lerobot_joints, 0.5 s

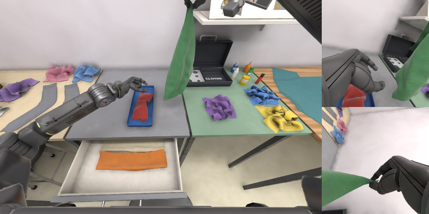R joints 111 42 -74 96 79 -53 -14, 596 -92 1212, 74 1 -67, 30 89 35, 0, tips 12 34 103, 15 45 104, 5 38 52, -9 36 47, -18 35 43. L joints 50 52 -56 113 46 -29 89, 564 74 921, 16 -87 -47, -99 -10 -14, 18, tips 13 -18 104, 13 -60 105, 6 -36 62, -8 -34 55, -18 -33 50. Torso joints 602. Base. Head 0 49. Camera 132 0 1269, 66 0 -75, 0 -100 0
{"right_j1.pos": 111.5, "right_j2.pos": 42.1, "right_j3.pos": -73.6, "right_j4.pos": 96.1, "right_j5.pos": 79.3, "right_j6.pos": -53.1, "right_j7.pos": -14.2, "right_grip.pos": 0, "right_thumb_x.pos": 12.2, "right_thumb_y.pos": 34.1, "right_thumb_z.pos": 103.2, "right_index_x.pos": 14.7, "right_index_y.pos": 45.0, "right_index_z.pos": 104.1, "right_middle_x.pos": 5.3, "right_middle_y.pos": 37.8, "right_middle_z.pos": 52.4, "right_ring_x.pos": -8.9, "right_ring_y.pos": 35.9, "right_ring_z.pos": 46.9, "right_little_x.pos": -18.3, "right_little_y.pos": 35.1, "right_little_z.pos": 42.7, "left_j1.pos": 50.2, "left_j2.pos": 51.5, "left_j3.pos": -55.7, "left_j4.pos": 113.2, "left_j5.pos": 46.4, "left_j6.pos": -28.8, "left_j7.pos": 88.7, "left_grip.pos": 22, "left_thumb_x.pos": 12.5, "left_thumb_y.pos": -17.7, "left_thumb_z.pos": 103.9, "left_index_x.pos": 12.7, "left_index_y.pos": -60.4, "left_index_z.pos": 105.3, "left_middle_x.pos": 5.5, "left_middle_y.pos": -36.3, "left_middle_z.pos": 62.3, "left_ring_x.pos": -8.3, "left_ring_y.pos": -34.2, "left_ring_z.pos": 55.3, "left_little_x.pos": -17.6, "left_little_y.pos": -33.0, "left_little_z.pos": 50.0, "t1.pos": 601.8, "forward.pos": 0.0, "left.pos": 0.0, "turn_left.pos": 0.0, "pan.pos": 0.0, "tilt.pos": 48.8}

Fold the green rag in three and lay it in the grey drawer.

{"right_j1.pos": 111.5, "right_j2.pos": 42.1, "right_j3.pos": -73.6, "right_j4.pos": 96.1, "right_j5.pos": 79.3, "right_j6.pos": -53.1, "right_j7.pos": -14.2, "right_grip.pos": 0, "right_thumb_x.pos": 14.3, "right_thumb_y.pos": 45.7, "right_thumb_z.pos": 98.5, "right_index_x.pos": 16.1, "right_index_y.pos": 34.2, "right_index_z.pos": 99.2, "right_middle_x.pos": 5.3, "right_middle_y.pos": 37.8, "right_middle_z.pos": 52.3, "right_ring_x.pos": -9.1, "right_ring_y.pos": 36.1, "right_ring_z.pos": 46.6, "right_little_x.pos": -17.7, "right_little_y.pos": 34.3, "right_little_z.pos": 43.3, "left_j1.pos": 50.2, "left_j2.pos": 51.5, "left_j3.pos": -55.7, "left_j4.pos": 113.1, "left_j5.pos": 46.4, "left_j6.pos": -28.8, "left_j7.pos": 88.7, "left_grip.pos": 22, "left_thumb_x.pos": 12.7, "left_thumb_y.pos": -17.5, "left_thumb_z.pos": 104.0, "left_index_x.pos": 12.7, "left_index_y.pos": -60.5, "left_index_z.pos": 105.2, "left_middle_x.pos": 5.5, "left_middle_y.pos": -36.2, "left_middle_z.pos": 61.8, "left_ring_x.pos": -8.3, "left_ring_y.pos": -34.1, "left_ring_z.pos": 54.7, "left_little_x.pos": -17.9, "left_little_y.pos": -33.0, "left_little_z.pos": 49.4, "t1.pos": 601.8, "forward.pos": 0.0, "left.pos": 0.0, "turn_left.pos": 0.0, "pan.pos": 0.0, "tilt.pos": 48.8}
